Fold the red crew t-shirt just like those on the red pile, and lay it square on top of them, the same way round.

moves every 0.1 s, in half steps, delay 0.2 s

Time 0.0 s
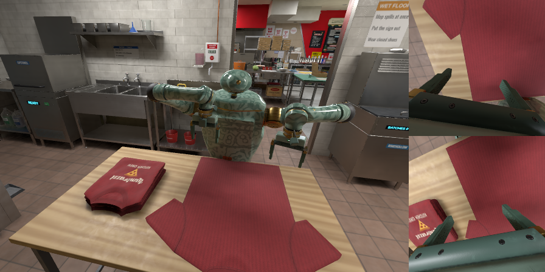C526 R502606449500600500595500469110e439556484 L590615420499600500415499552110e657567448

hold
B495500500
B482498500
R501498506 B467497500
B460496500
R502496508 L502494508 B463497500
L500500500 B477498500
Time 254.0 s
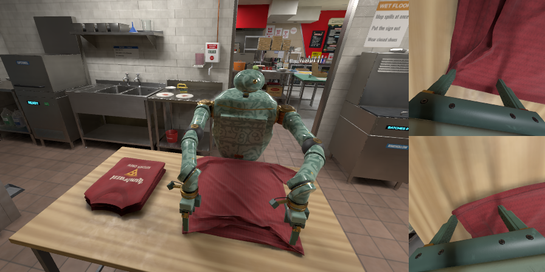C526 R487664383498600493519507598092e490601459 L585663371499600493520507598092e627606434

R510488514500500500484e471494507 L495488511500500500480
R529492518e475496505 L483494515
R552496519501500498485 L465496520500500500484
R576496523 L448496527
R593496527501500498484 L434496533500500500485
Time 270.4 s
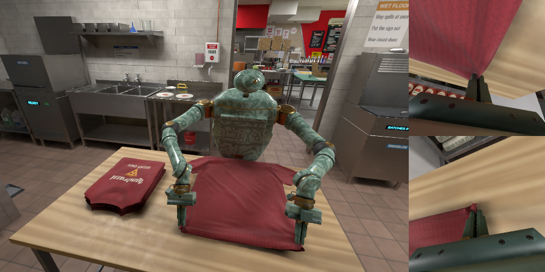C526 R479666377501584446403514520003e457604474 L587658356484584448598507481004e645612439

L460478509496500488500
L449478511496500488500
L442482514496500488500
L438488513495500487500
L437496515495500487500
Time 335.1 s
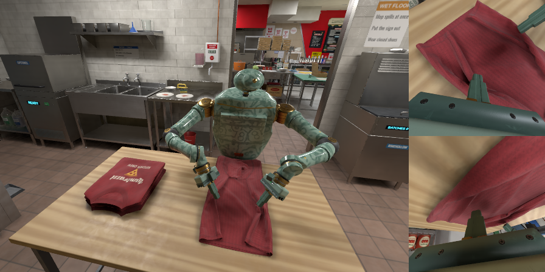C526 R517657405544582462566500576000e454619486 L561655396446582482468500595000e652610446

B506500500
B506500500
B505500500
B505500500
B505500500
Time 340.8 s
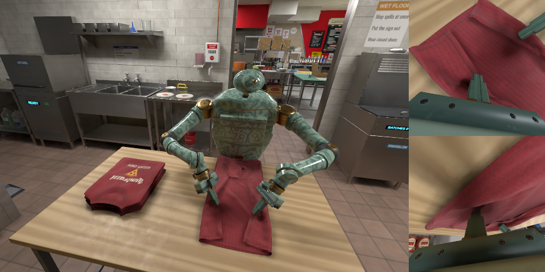C526 R516665403544582462565500576000e451624483 L556663392446582482468500595000e649614439

R513500499 L491502503
R518500498 L487500505
R524500497 L482500505
R527500496 L479500505
R532498495 L475500505
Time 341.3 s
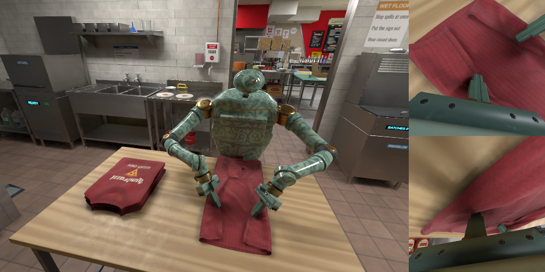C526 R519667403544582462565500576000e453626482 L555666393446582482468500595000e647616439

R533498494 L475500505
R522498496 L483500503
R508498498
hold
hold
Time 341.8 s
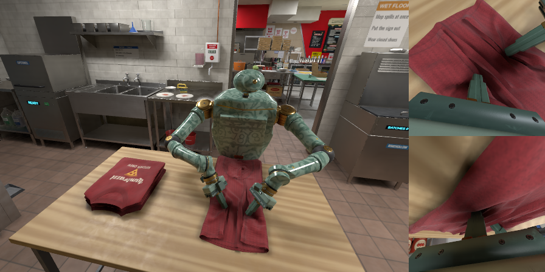C526 R526667401543582462565500576000e457627479 L549666394446582482468500595000e643616438

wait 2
R499486502500502500510e495486497 L500486500499500502510
R498472499500502500509 L500472500499500502509
R497460498500500500500 L502460497
R493460495500498500507 L503460495500500500507
R490470490 L505472489
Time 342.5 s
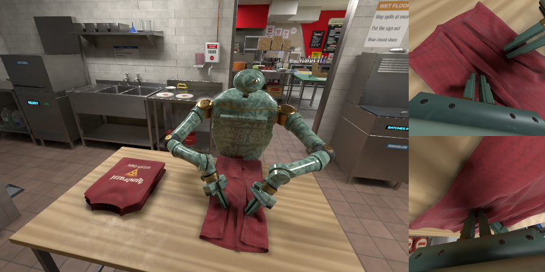C526 R526665401543582462566500575008e457624478 L549663393445582481468500595009e644615437

R486484481500500500510 L506486480500500500509
R479494466 L509494465
R471498451500500500508 L512498447500500500509
R463500434 L516500431
R456500422499500502507 L516500419501500498507
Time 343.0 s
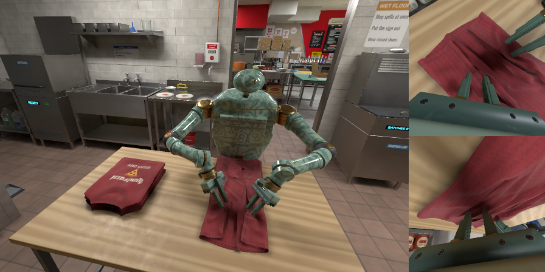C526 R523658397543582462566500575025e457621476 L551657389445582481468500595025e643612436

R454500418 L517502415
R454500418500502500505 L517502415498500499504
R458500423 L514500422
R465500435 L512498436
R479500464 L509498462500498500500
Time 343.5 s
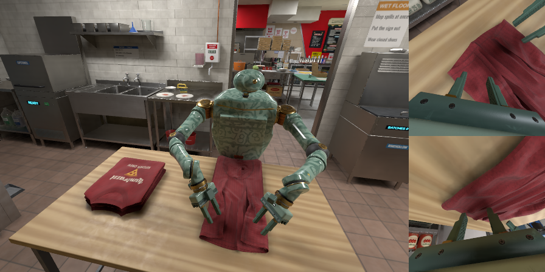C526 R512659378544582463566499576045e467616467 L555658368446582482468499595045e631612434

R492498487 L505500486
hold
L499498502
R501500506499500502492 L499498504498500499493
R506500531 L502498528
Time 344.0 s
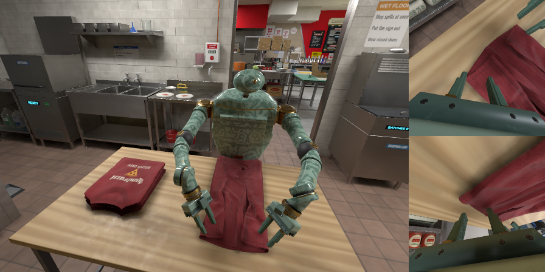C526 R507659369544582463566499575045e476611461 L556658359445582482468500595045e622610433

R509498562500500500487 L509498557500500500481e582506508
R513498587 L514498582
R518498602500500500486 L515498595500500500486
R519500603 L513500598
R517502599501498498488 L511500594499500502488
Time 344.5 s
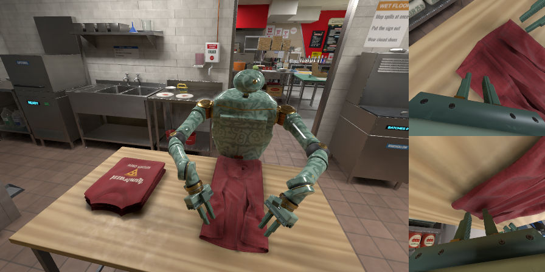C526 R509659379543582462566500575026e464616469 L558658369446582481467500595026e636611434

R514502575 L508502573
R511506551 L504506551
R507512532 L500512532
R505520521 L501518520
R504524512 L501524513
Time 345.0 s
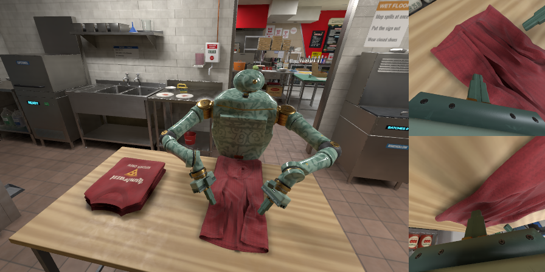C526 R513660400543582462566500575000e450621482 L560659389446582480467501594000e652612439

R504528508 L499526509
R502526504 L498524506
R502522501 L499518504
R502512501 L501510503
hold
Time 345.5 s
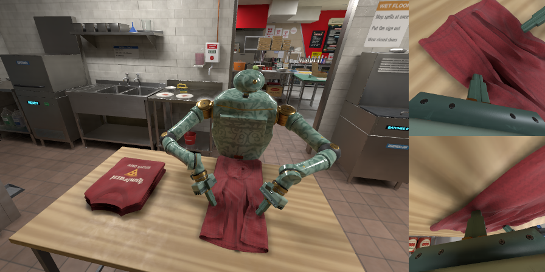C526 R514666403543582463566500575000e450624484 L560665393446582481467500595000e652615441

hold
hold
R497500501 L503500499
R494498501 L506500499
R492498502 L508502498
R491500503 L513502499
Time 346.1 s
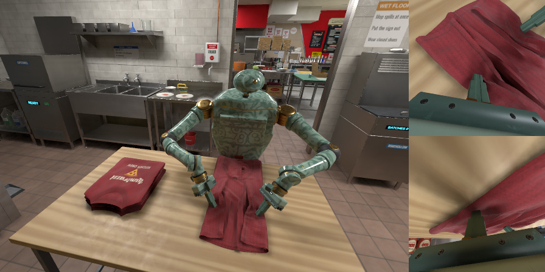C526 R514668403543582462566500575000e450625484 L560666393446582481467500595000e652616441

R491500503 L514500497
R491498503 L514500497
R491498503 L514502497
R491500503 L513502499
R492500502 L513500499
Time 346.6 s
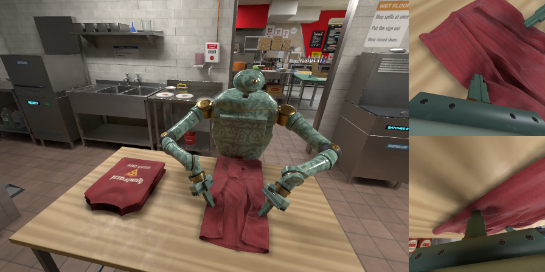C526 R511667404543582462566500576000e449625485 L563666392446582481467500595000e654616442

R494500501 L510500500
R497500501
hold
hold
hold
R500490500500500500510 L500492500501500498510
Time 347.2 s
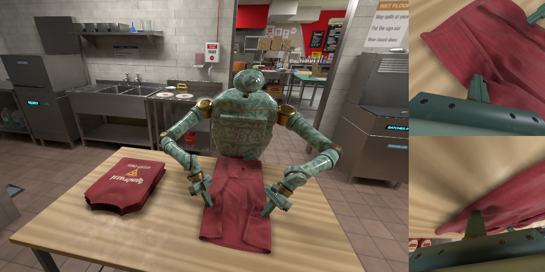C526 R509668404543582462566500575000e448624486 L565666392446582481467500595000e656615442

R500480500500500500508 L501482498501500498508
R499472497 L499472497
R501468496500500500503 L498468496
R500472493 L497472493499500502504
R501480488500500500510 L496480488501500503513e493486493
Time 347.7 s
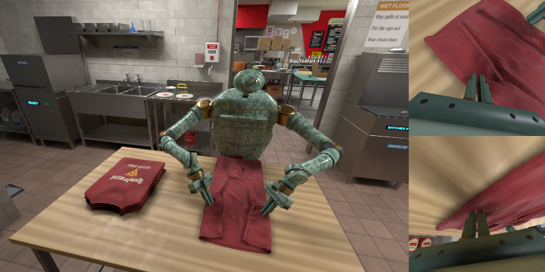C526 R509664403543582462566500575006e448623486 L566662391446582481467500595006e656614442

R499488473499502497500 L491488474502498504500
R497494454502504494509 L482496459504496505509
R496500427503506492500 L474502436505496506500
R497502406501506491509 L468504415505496506509
R496502393501506491500 L465504406505494506500
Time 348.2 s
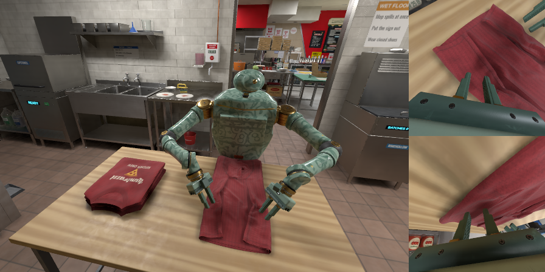C526 R509660396545581463567497574028e451621482 L563659384444581482466497594028e652612440

R495504397501506491509 L466504409504494508509
R497502416500506493500 L471504425503494507500
R498504436500506493500 L478506444503494507500
R497508462 L485510465
R497516479 L492514480
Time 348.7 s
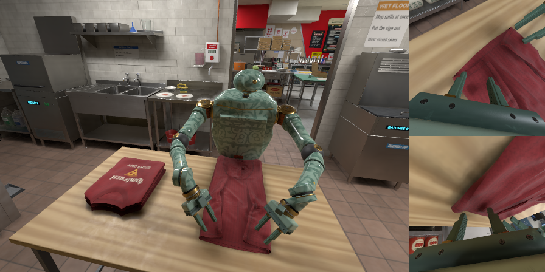C526 R508661372550578462570490571046e470617466 L554660362439578484463490592046e628613434

R498522489 L496520488
R500524493 L497524493
R501524496 L497524498
R499522497 L498520499
L502514501501500498500
